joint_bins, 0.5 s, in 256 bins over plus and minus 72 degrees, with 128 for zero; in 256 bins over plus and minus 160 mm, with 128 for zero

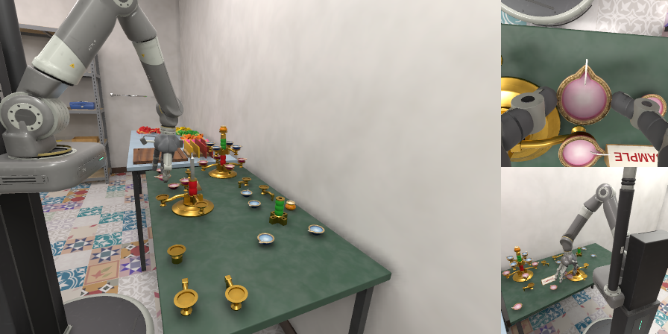R joints -9 28 36 128 -30 42 -57, 336 272 120, -13 0 -99, -25 97 3, 51, tips 0 -39 176, 30 95 176, 0 36 178, -30 101 174. Torso joints 733. Base. Camera 493 -761 455, 20 94 -28, 98 -19 5

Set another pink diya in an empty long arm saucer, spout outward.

153 120 126 144 129 118 106 61 128 128 128 128 128 128 128 128 128 128 124 130 128 128 128 128
